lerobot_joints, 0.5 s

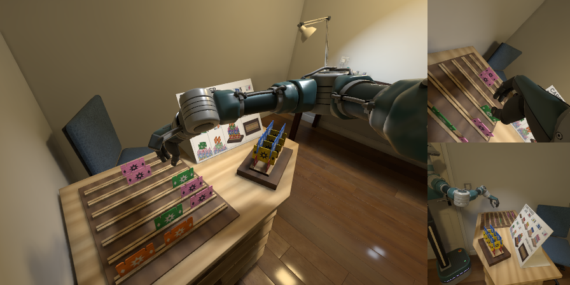R joints 45 73 -55 118 36 -72 63, 519 -329 191, 5 -11 -99, 96 -27 8, 17, tips 15 31 124, 24 62 125, 7 63 125, -10 40 66, -21 39 60. Torso joints 764. Base. Camera 253 30 544, 29 -78 -56, -93 -36 2
{"j1.pos": 45.2, "j2.pos": 73.0, "j3.pos": -54.5, "j4.pos": 118.1, "j5.pos": 36.5, "j6.pos": -71.7, "j7.pos": 62.7, "grip.pos": 18, "thumb_x.pos": 14.9, "thumb_y.pos": 30.8, "thumb_z.pos": 124.3, "index_x.pos": 23.6, "index_y.pos": 62.4, "index_z.pos": 125.3, "middle_x.pos": 6.9, "middle_y.pos": 62.9, "middle_z.pos": 125.0, "ring_x.pos": -9.8, "ring_y.pos": 40.5, "ring_z.pos": 66.1, "little_x.pos": -21.1, "little_y.pos": 38.9, "little_z.pos": 59.5, "t1.pos": 763.8, "forward.pos": 0.0, "left.pos": 0.0, "turn_left.pos": 0.0}

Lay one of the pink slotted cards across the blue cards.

{"j1.pos": 58.7, "j2.pos": 78.1, "j3.pos": -79.2, "j4.pos": 121.3, "j5.pos": 32.1, "j6.pos": -66.9, "j7.pos": 78.4, "grip.pos": 17, "thumb_x.pos": 14.8, "thumb_y.pos": 30.4, "thumb_z.pos": 124.2, "index_x.pos": 23.2, "index_y.pos": 63.3, "index_z.pos": 125.3, "middle_x.pos": 6.9, "middle_y.pos": 63.0, "middle_z.pos": 124.9, "ring_x.pos": -9.9, "ring_y.pos": 40.6, "ring_z.pos": 65.4, "little_x.pos": -20.7, "little_y.pos": 38.6, "little_z.pos": 58.9, "t1.pos": 763.4, "forward.pos": 0.1, "left.pos": 0.0, "turn_left.pos": 0.0}
